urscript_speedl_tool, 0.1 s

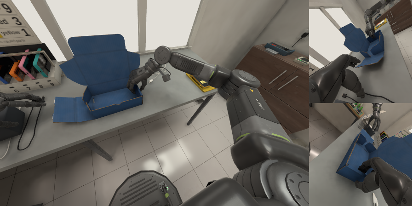R -55 402 391, -11 99 10, -94 -7 -32, 20, tips 15 29 125, 24 64 125, 6 64 125, -10 40 65, -21 39 59. L -421 362 190, 22 93 30, -55 37 -74, 93, tips -2 3 121, 21 -103 125, 2 -106 126, -10 -99 123, -28 -103 103. Base. Head -24 40. Camera 445, 8 79 61, 100 -10 0

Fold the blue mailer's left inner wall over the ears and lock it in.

speedl(in_tool([-0.002, -0.008, -0.003, -0.56, 0.03, -0.33]), a=5) # right
rq_move(201) # right
set_thumb([0.000, 0.000, 0.000]) # right
set_index([0.000, 0.000, 0.000]) # right
set_middle([0.000, 0.000, 0.000]) # right
set_ring([0.000, 0.000, 0.000]) # right
set_little([0.000, 0.000, 0.000]) # right
speedl(in_tool([0.002, -0.004, 0.001, 0.00, 0.00, 0.00]), a=5) # left
rq_move(9) # left
set_thumb([0.000, 0.000, 0.000]) # left
set_index([0.000, 0.000, 0.000]) # left
set_middle([0.000, 0.000, 0.000]) # left
set_ring([0.000, 0.000, 0.000]) # left
set_little([0.000, 0.000, 0.000]) # left
set_base([0.000, 0.000, 0.00])
set_head([0.00, 0.00])
